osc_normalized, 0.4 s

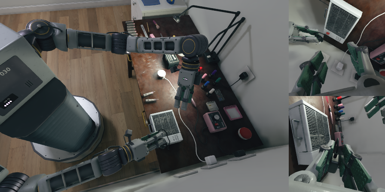R 720 180 883, 49 81 -31, 54 -2 84, 23. L 733 343 995, 31 -48 -82, 10 87 -48, 60. Camera 694 18 1549, -19 41 -89, 85 52 7

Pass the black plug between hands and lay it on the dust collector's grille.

[0.065, 0.227, 0.058, -0.327, -0.465, 0.338, 0.98, 0.104, -0.071, -0.057, 0.005, -0.025, 0.013, -0.07]
